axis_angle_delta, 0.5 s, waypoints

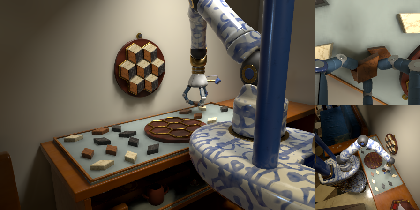R 520 -208 61, 1 0 -100, -16 99 0, 38, tips 0 -27 132, 23 14 132, -22 14 132. Base. Camera -343 622 374, 79 -55 -25, -58 -82 -3

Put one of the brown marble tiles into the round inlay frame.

position: -5.5 11.7 0.1; rotation: 0.00 0.06 1.00 9.8; gripper: 2.3; thumb: 0.0 0.4 -0.1; index: -0.3 -0.4 -0.2; middle: 0.4 -0.2 -0.2
base: 0.0 0.0 0.0
